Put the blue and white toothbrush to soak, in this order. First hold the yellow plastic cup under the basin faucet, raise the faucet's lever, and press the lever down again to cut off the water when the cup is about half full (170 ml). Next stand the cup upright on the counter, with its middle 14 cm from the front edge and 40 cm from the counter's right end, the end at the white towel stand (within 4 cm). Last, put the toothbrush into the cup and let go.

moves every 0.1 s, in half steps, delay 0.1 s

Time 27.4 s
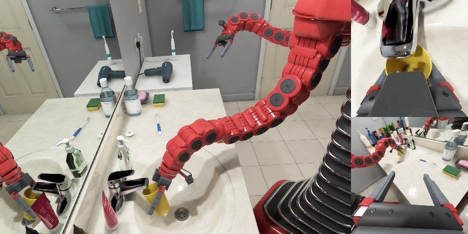C534 R541617551448543426430529565080e620601583 L462692389452583472498531595069e539642431

L511498500
L523498500
L547500499
L564498499e538524528
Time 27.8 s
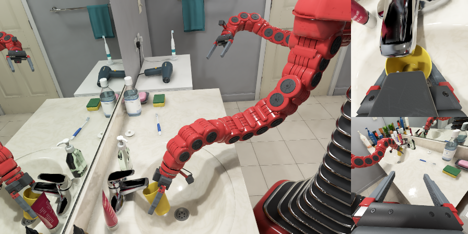C534 R541617551448543426430529565080e620601583 L465692389451583472497531595069e541643432

L568484498499502503500e540520528
L558460491500502504500e532504522
L534420483499502509500
L514390475498504511500
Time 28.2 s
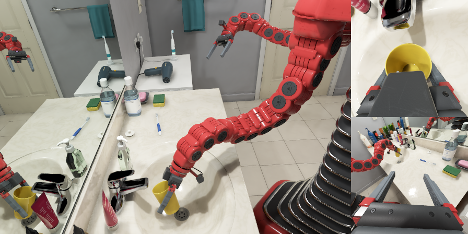C534 R541617551448543426430529565080e620601583 L473689388450582472498531595069e547645436

L495372474497504514500
L479366474496506517500
L459380481496506517500
L437394487496508519500
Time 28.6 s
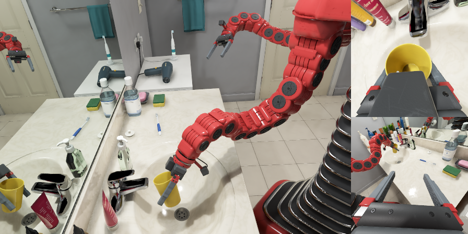C534 R541617551448543426430529565080e620601583 L471668384442577472498533595069e545638432

L421418496496508519500
L415436500496506519500
L424454503497504516500
L438464506498502511500
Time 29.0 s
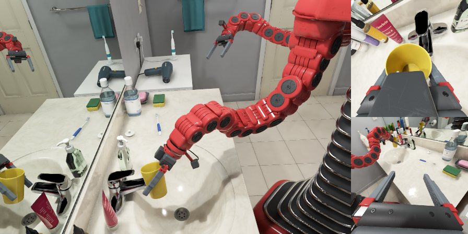C534 R541617551448543426430529565080e620601583 L460658384435571473498534594069e539631429

L457470505498502507500
L470472505
L480470503
L487470501
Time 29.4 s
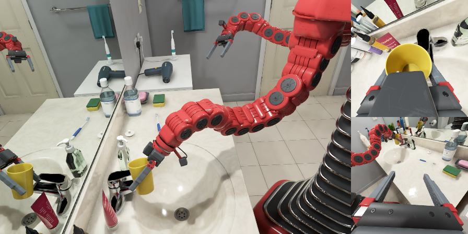C534 R541617551448543426430529565080e620601583 L452653385433569473498535594069e535628427

L494476500
L504486500
L523502500
L547516499501498497500
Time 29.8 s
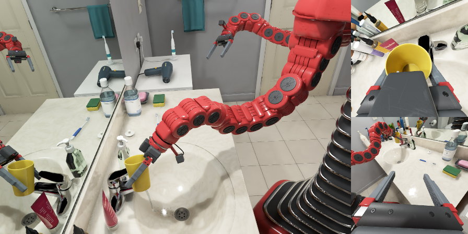C534 R541617551448543426430529565080e620601583 L452651385432569473498535594069e535627427

L573538496502498493500e534534523
L592556495502496489500
L601578496504494481500
L597598502504492477500
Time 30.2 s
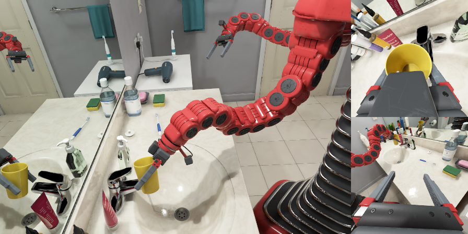C534 R541617551448543426430529565080e620601583 L464658384436572473498534594069e541633431

L574614508504492477500
L553630516505492479500
L530634523506494481500
L516628526504494483500
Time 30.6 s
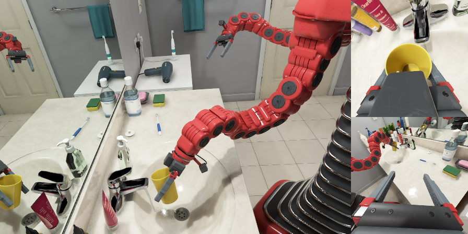C534 R541617551448543426430529565080e620601583 L473678386446579472498532595069e546642434

L496604523504496488500
L477578519503498490500
L452538509
L443516507
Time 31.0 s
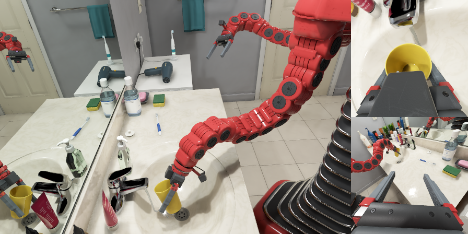C534 R541617551448543426430529566080e620601583 L471692389452583473498530595069e545646434

L442498500
L455490500
L475492501
hold
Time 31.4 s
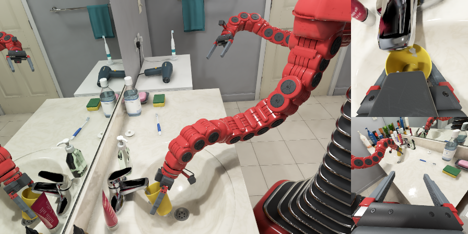C534 R541617551448543426430529566080e620601583 L463693390452583473498530595069e540642431

hold
hold
L501496497
hold
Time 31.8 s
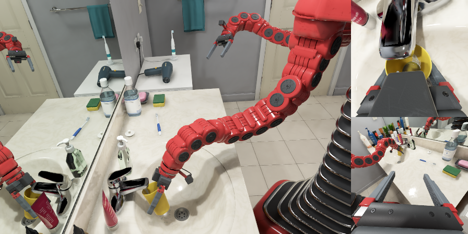C534 R541617551448543426430529565080e620601583 L462692389452583473498530595069e539642431

hold
hold
hold
hold
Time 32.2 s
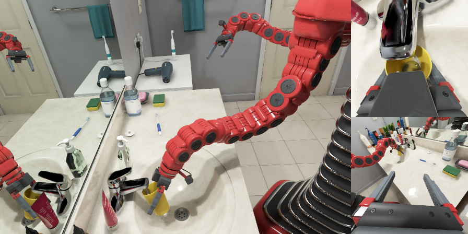C534 R541617551448543426430529565080e620601583 L462692389452583473498530595069e539642431

hold
hold
hold
hold
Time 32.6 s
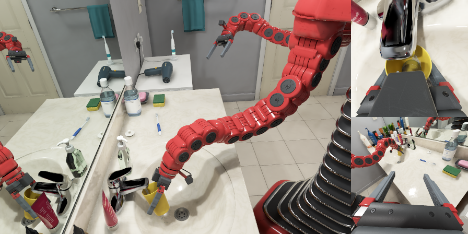C534 R541617551448543426430529565080e620601583 L462692389452583473498530595069e539642431

hold
hold
hold
hold
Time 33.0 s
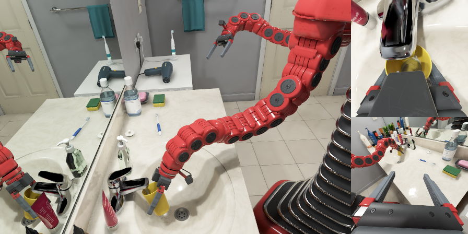C534 R541617551448543426430529565080e620601583 L462692389452583473498530595069e539642431

hold
hold
hold
hold
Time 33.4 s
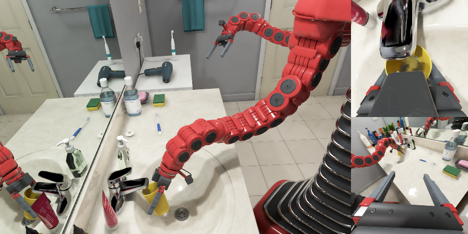C534 R541617551448543426430529565080e620601583 L462692389452583473498530595069e539642431

hold
hold
hold
hold
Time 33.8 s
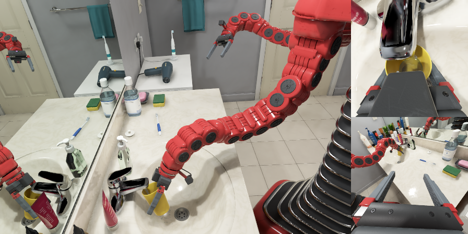C534 R541617551448543426430529565080e620601583 L462692389452583473498530595069e539642431

hold
hold
hold
hold
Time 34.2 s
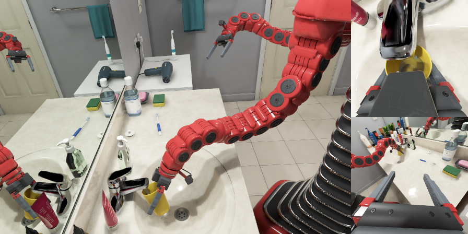C534 R541617551448543426430529565080e620601583 L462692389452583473498530595069e539642431

hold
hold
hold
hold
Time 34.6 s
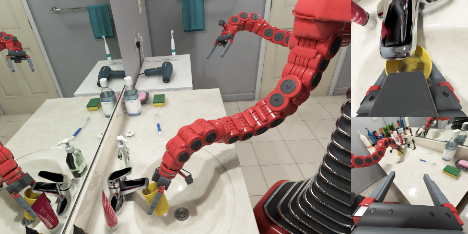C534 R541617551448543426430529565080e620601583 L462692389452583473498530595069e539642431

hold
hold
hold
hold
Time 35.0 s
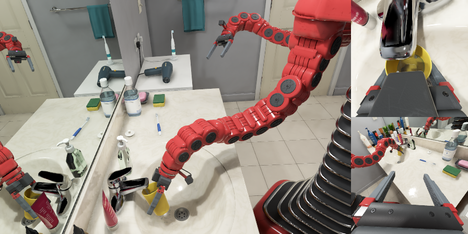C534 R541617551448543426430529565080e620601583 L462692389452583473498530595069e539642431

hold
L504496500
L513496501
L526498501
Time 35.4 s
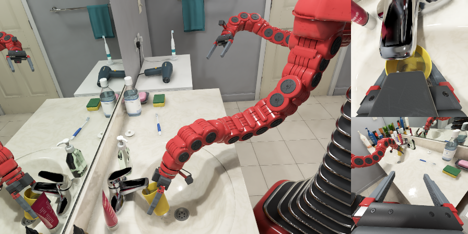C534 R541617551448543426430529565080e620601583 L462692389452583473498530595069e539642431

L547498499
L564494499e539520530
L567480502503498503500e540514532
L556454502507496508500
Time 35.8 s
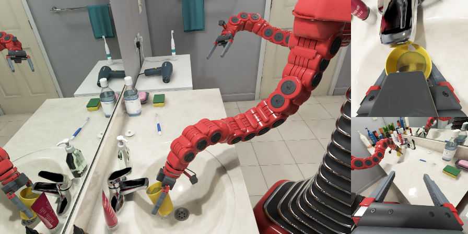C534 R541617551448543426430529565080e620601583 L470692389451583473498530595069e545645435

L530418506512492515500
L509388507516492520500
L491366510517490523500
L483354511520490525500
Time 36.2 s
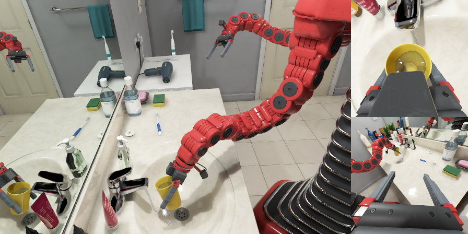C534 R541617551448543426430529565080e620601583 L474680390445580475492524597069e546641436

L481350512521490526500e475430501
L480350514521490526500e472428500
L478352510521490526500e474426499
L474354510519490527500e473428495
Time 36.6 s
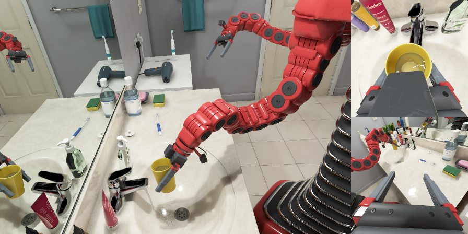C534 R541617551448543426430529565080e620601583 L471658392436574480484512598069e543631436

L459374509517492521500e469430490
L439400508513494517500e465438486
Re499498503 L412432505508498510500e459446475
L394458504505500507500e458452467
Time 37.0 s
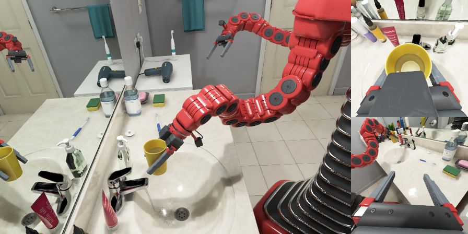C534 R541617551448543426430529565080e620601583 L463640393429568483479502598069e537620434

L394480504
L409494502
L439512504
L465522503
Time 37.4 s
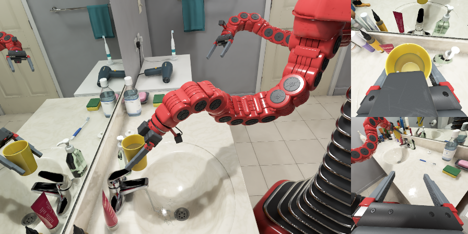C534 R541617551448543426430529566080e620601583 L446637393428567484479500598069e532615427

L488536502
L496538501
L503532501
L504526500
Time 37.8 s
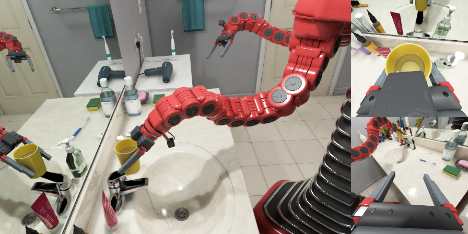C534 R541617551448543426430529565080e620601583 L444642393427567484479500598069e532618427

L503516501
L503506501
hold
hold
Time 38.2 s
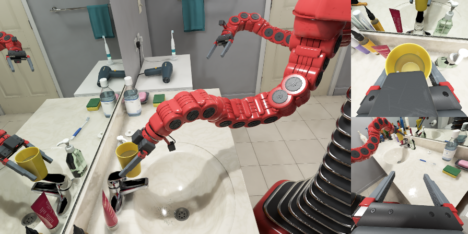C534 R541617551448543426430529565080e620601583 L444644393427567484479500598069e532619427

hold
hold
hold
L500498500
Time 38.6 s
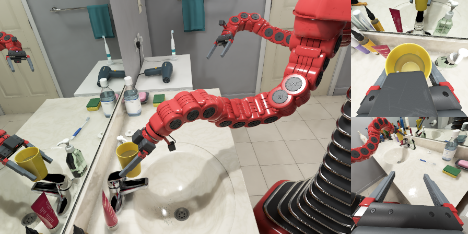C534 R541617551448543426430529565080e620601583 L444644393427567484479500598069e532619427

L501490502
L505476507500498500500
L510464515
L529466536500494500500
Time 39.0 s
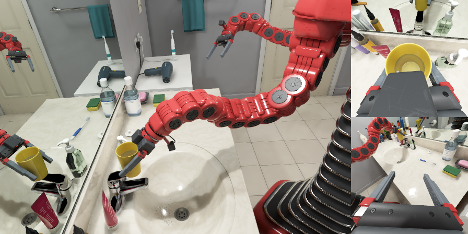C534 R541617551448543426430529565080e620601583 L444643394428567484478500598069e532619428

L546480560500490500500
L562502584500486500500
L574520600500484500500e538536652
L584532609499484498500
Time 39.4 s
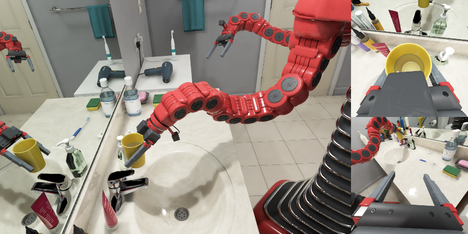C534 R541617551448543426430529565080e620601583 L452641405428567480473500596069e535622444

L587534611499482498500
L589536610499482498500
L587534611499480498500
L587534612500482500500
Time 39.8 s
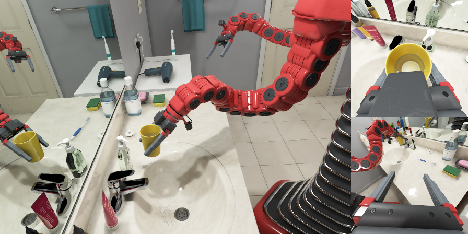C534 R541617551448543426430530565080e620601583 L463647420430567474466500594069e544628467

L585532613500482500500e589532622
L585532613500482500500e594530614
L584532614500482500500e598528606
L585532613499482498500e600528595
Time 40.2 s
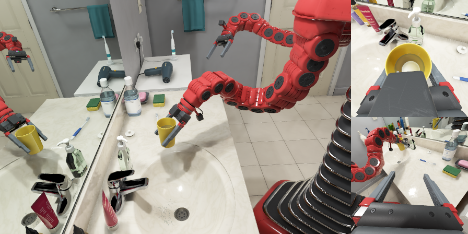C534 R541617551448543426430530565080e620601583 L476652438433567468457500590069e559633485

L587534612499482498500e603528585
L585532613499482498500e601528575
L585532613500482500500e598526568
L585532613500482500500e593526559
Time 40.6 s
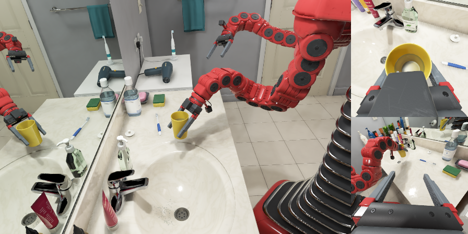C534 R541617551448543426430529565080e620601583 L491658458437567461447500585069e575637498

L585532611500482500500e588524552
L584532609500482500500e580522547
L579530603500484500500e568518543
L565524587500486500500e552512536
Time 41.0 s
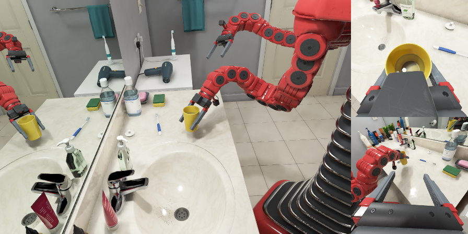C534 R541617551448543426430529565080e620601583 L502663473440567456441500580069e588641505

L550518564500490500500
L531508537
L515504518
L507504506
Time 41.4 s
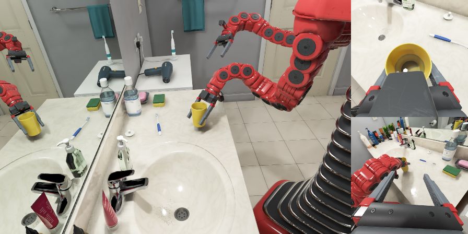C534 R541617551448543426430529565080e620601583 L509666483443567453436500577069e593642509

L503510501
L502520499
L502530499
L502532499
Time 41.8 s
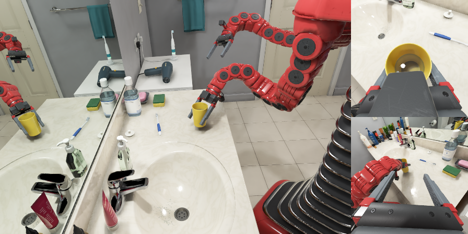C534 R541617551448543426430529565080e620601583 L510669484443567452436500577069e593644508

L501528497
L501520497
L502512499
hold
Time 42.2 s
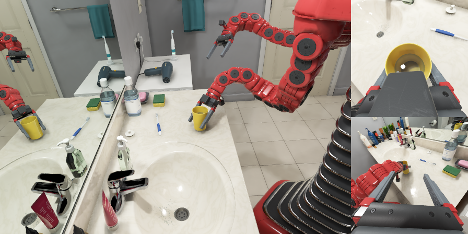C534 R541617551448543426430529565080e620601583 L510674484443567452436500577069e594646506

L502500499
hold
hold
hold
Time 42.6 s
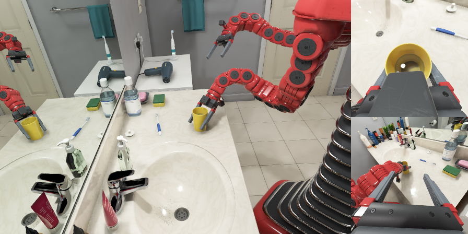C534 R541617551448543426430529565080e620601583 L510674484443567453436500577069e594646506

hold
L501498497
hold
hold
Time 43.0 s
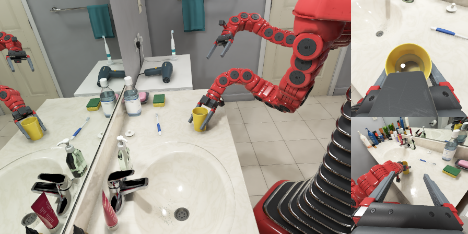C534 R541617551448543426430529565080e620601583 L510674484443567453436500577069e594646506

L501498497500500500511
hold
hold
hold
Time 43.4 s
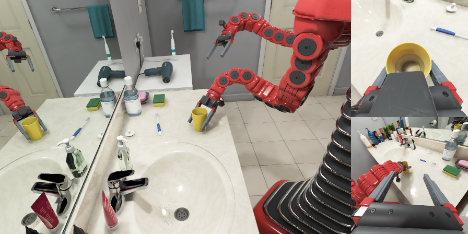C534 R541617551448543426430529565080e620601583 L510674484443567453436500577080e594646506

L502494499
L504484500
L508466505
L512444510
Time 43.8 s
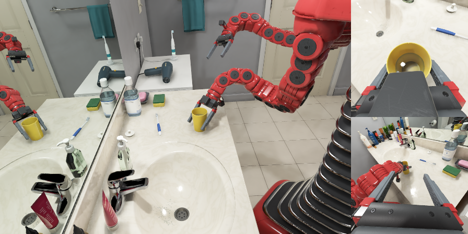C534 R541617551448543426430529565080e620601583 L510673484443567453436500577080e594645507

L516426513e503456535
L521414516e511440545
L521412516e509436546
L516412515500502500500e508434544
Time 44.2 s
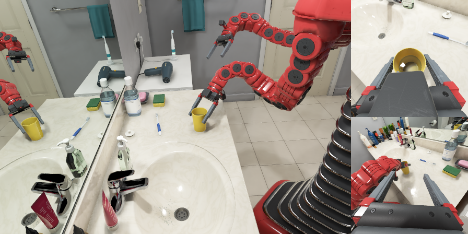C534 R541617551448543426430529565080e620601583 L513662486443567453437500577080e596637512

L497422514498508501500e498440535
L472440511498518501500e493452520
L443458509499530503500
L419476507501540502500
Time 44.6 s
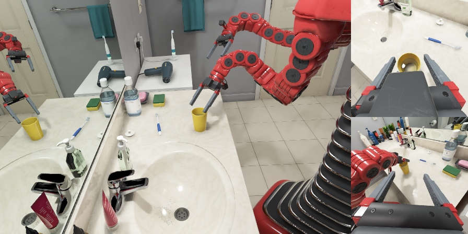C534 R541617551448543426430529565080e620601583 L512651489440567456441501581080e595628517

L404488506501546502500
L398492507501548502500e443484474
L396494507499550503500e433490470
L394492508500550504500e422500463
